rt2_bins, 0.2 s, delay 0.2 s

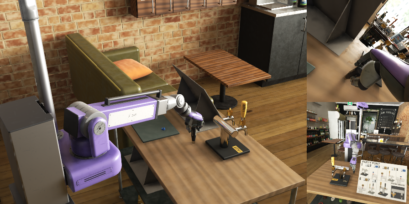R 670 99 866, 0 0 -100, 98 -17 0, 34, tips 15 23 122, 24 72 123, 7 72 123, -8 31 78, -18 32 69. Base. Camera -367 -1189 1886, 46 76 -46, 84 -54 -4

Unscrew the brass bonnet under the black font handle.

0 130 127 150 128 128 116 129 128 126 128 128 131 128 128 130 128 128 128 128 128 128 128 128 128 128
